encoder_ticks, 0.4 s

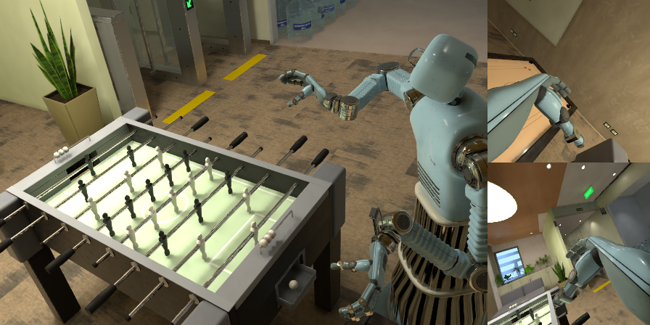R joints -12 79 9 143 159 93 -35, 456 -465 581, 94 -10 -32, 6 -89 45, 101, tips 16 29 127, 25 146 127, 6 146 127, -11 147 122, -28 150 106. L joints 3 15 -9 138 -42 -83 129, 486 316 401, 95 -15 -29, -10 -98 16, 108, tips 16 -23 126, 25 -155 127, 7 -155 127, -11 -156 122, -28 -156 103. Torso joints 324. Camera 718 1066 1393, -3 -81 -59, -99 12 -12
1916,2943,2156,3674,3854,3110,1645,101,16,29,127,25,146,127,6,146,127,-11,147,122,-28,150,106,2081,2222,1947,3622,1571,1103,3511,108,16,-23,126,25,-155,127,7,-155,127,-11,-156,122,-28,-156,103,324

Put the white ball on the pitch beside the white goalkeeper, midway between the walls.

1797,2941,2075,3610,3577,2888,1786,70,16,43,128,25,128,127,6,128,127,-11,129,122,-28,131,106,2082,2222,1947,3623,1572,1101,3509,108,16,-23,126,25,-155,127,7,-155,127,-11,-156,122,-28,-156,103,322
